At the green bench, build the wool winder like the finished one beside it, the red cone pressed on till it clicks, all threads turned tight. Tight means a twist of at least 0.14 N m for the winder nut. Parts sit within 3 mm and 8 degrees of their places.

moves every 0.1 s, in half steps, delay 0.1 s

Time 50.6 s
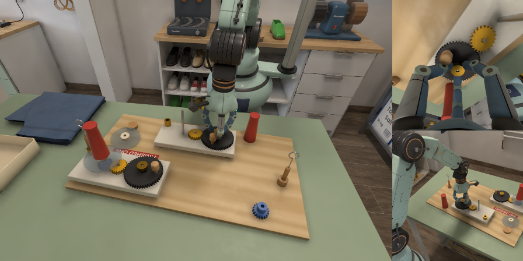C540 R523603376500600500503500600023t500481646i517510647m482510647e542484438

R498500499500494500500t500496500i504502500m496502500
R500500500500458500500
R500500500500412500500t500497500
R500500500500388500500i502501500
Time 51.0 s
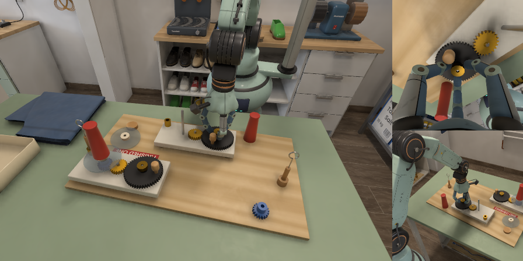C540 R523603376500600500480500598031t500477646i520512647m479512647e542484438

R500500500500382500500t500499501
R500500500500382500500t500499501
R500500500500384500500
R500500500502382501500t500499500
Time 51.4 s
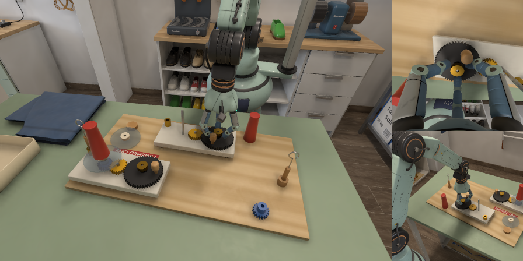C540 R523603376501600500412501548033t500476647i521512647m478512647e541484438

R500500500500382503500
R500500500500382500500
R502500501500382500500
R500500500500382500500
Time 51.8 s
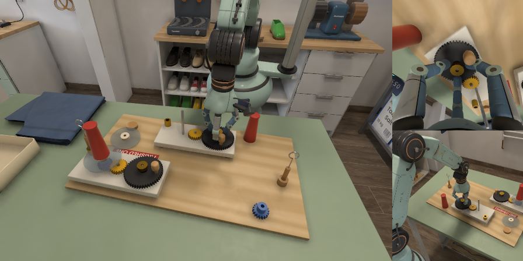C540 R522603376500600500407500462034t500475647i521513647m478512647e541484438

R501500498500382500500i501499499
R500500500500382500500
R500500500502382501500
R500500500500382503500
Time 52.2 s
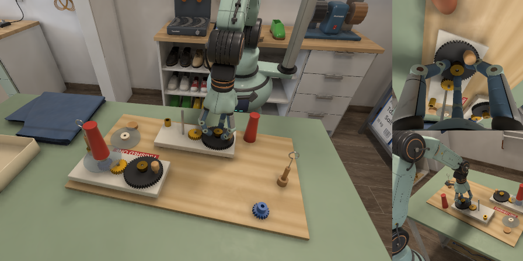C540 R523603376501600500470500405034t500475647i522513646m478512647e541484438

R502500501500382500500
R502500501500382500500
R500500500500382500500
R500500500502382501500
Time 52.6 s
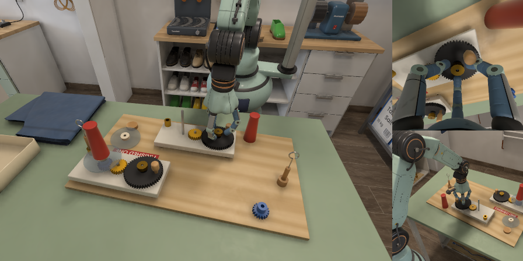C540 R523603376501600500555500416034t500475647i522513646m478512647e541484438

R500500500500380503500
R500500500499380502500i500499501
R499500502500382500500
R499500502500382500500
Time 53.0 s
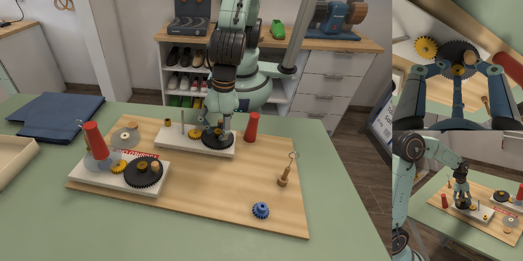C540 R523603376500600500600500490034t500475647i522513647m478512647e541484438

R500500500500382500500
R500500500499382502500
R500502500499386502500
R500500500500422500500
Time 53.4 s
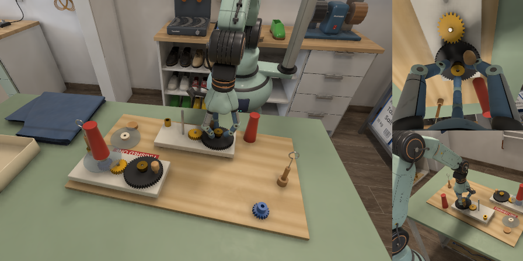C540 R523603376500600500578500562034t500475647i522513647m478512647e541484438

R498500499500468500500
hold
hold
Rt500504500i496497500m504498500
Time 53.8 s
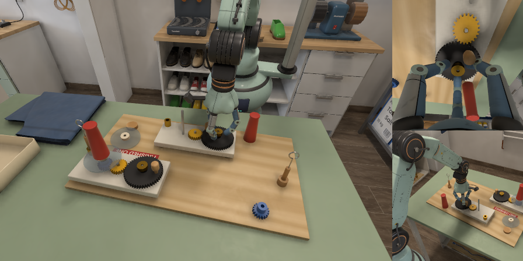C540 R523603376500600500552500585034t500475647i522513647m478512647e541484438

Rt500505500i495497500m505497500
Rt500505500i495497500m505497500
Rt500505500i494497500m505497500
R500500500500504500500t500505500i498499499m501500499
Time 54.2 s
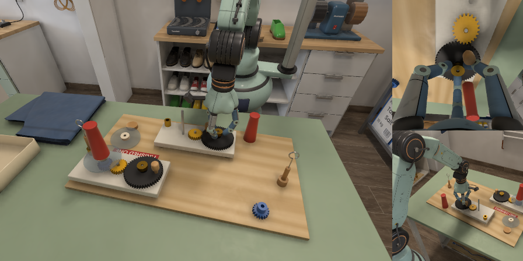C540 R523603376500600500552500585025t500480647i518510648m482510647e541484438

R500500500500514500500t500501500i497498499m503499499
R500500500500552500500t500505498i492495496m508496496
R500500500500594500500t500508495i486493493m513492493
R501500498500614500500t500511494i483492491m516489491
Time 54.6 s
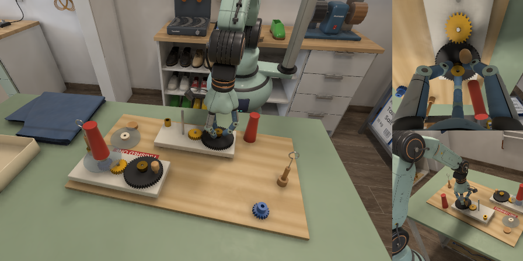C540 R523603376500600500574500568023t500482647i518509647m483511647e541484438

R501500498500616500500m515490492
R501500498498618499500i483493492m514490493
R498500499498618499500i483494492m513490493
R498498499500618500500
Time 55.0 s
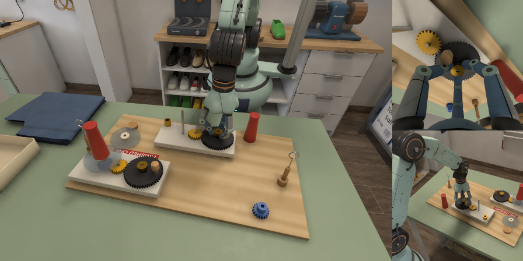C540 R523603376500600500599500487021t500482646i517508647m484510646e542484438

R500500497501618498500
R500500497498618499500
R498498499498620499500
R498498499500620500500
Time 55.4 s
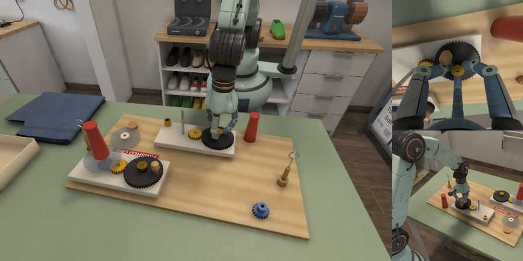C540 R523603376500600500553500415022t500482646i517508647m484510647e541484438

R498500499500618500500
R498500499498618499500i483495492m513490493
R498498499498618499500
R498500499500618500500
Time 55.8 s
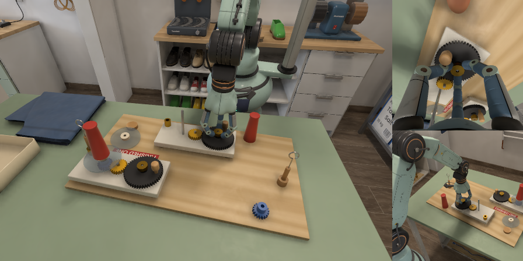C540 R523603376501600500468500405022t500482646i517509647m484509647e541484438

R498500499500618500500
R498498499500620500500
R500498500498618499500
R500500500498616499500
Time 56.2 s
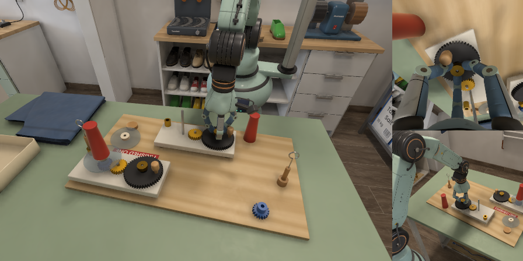C540 R523603376500600500406500465021t500481646i516509647m483509647e541484438

R499500502500618500500
R500500500500620500500t500510496i485496493m512491493
R500500500500618500500t500509496i487497494m511492494
R500498500500616500500t500510496i485495493m513491493
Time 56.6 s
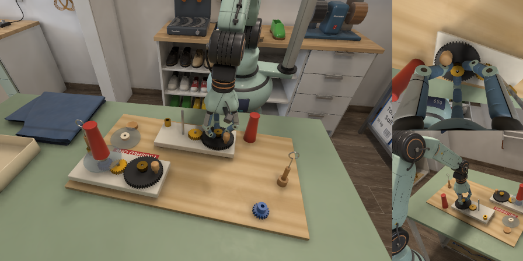C540 R523604376500600500413500550022t500482646i516510647m483509647e541484438

R500500500498620499500t500511495i484494492m515490492
R500500500498618499500
R500498500500610500500
R500500500500570500500
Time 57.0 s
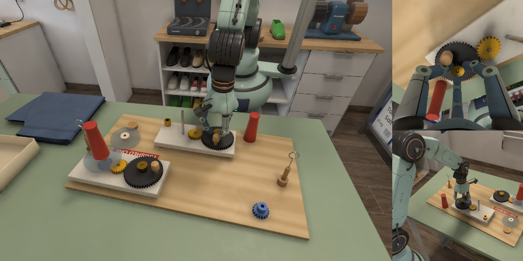C540 R523604376500600500483500599021t500482646i516510647m483509647e541484438

R500500500500526500500t500509497i487495494m512492494
Rt500510496i485494493m514491493
Rt500507497i489496495m511493495
Rt500506497i490496496m509494496
Rt500502499i496498499m504498499
Rt500499500i501500500m499500500
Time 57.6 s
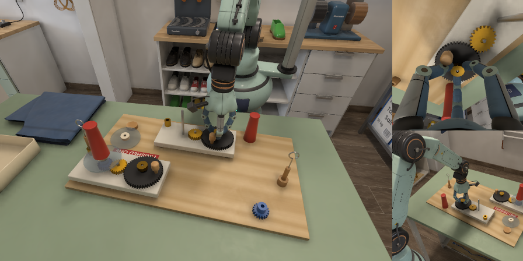C540 R522604376500600500504500600022t500482646i516510647m482509647e541484438

R501498498500498500500t500497500i502502500m498501500
R501498498500490500500t500495500i504503500m496502500
R500498500500452500500t500494500i505503499m496503499
R502500501500410500500t500496500m497502499
R502500501500388500500i502500499m499501499
